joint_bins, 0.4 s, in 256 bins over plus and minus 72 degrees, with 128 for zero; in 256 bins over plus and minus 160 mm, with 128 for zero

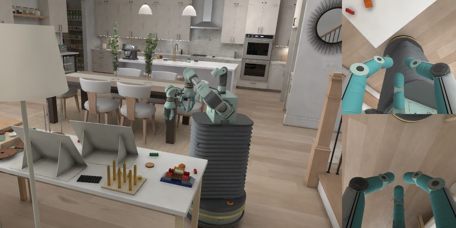R joints 87 31 -72 118 -135 133 158, 419 -121 149, 0 0 -100, 51 86 0, 18, tips 0 -17 146, 14 9 147, -15 8 147. L joints 130 56 -88 119 -105 140 -13, 330 267 343, 0 0 -100, 87 -49 0, 24, tips 0 19 147, 18 -10 147, -18 -10 147. Torso joints 207. Base. Camera 596 1980 833, -9 -95 -29, -100 7 5

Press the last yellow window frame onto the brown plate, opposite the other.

128 129 128 127 128 127 126 33 128 128 128 128 128 128 128 128 128 127 127 128 127 128 128 128 44 128 128 128 128 128 128 128 128 128 128 144 127 128
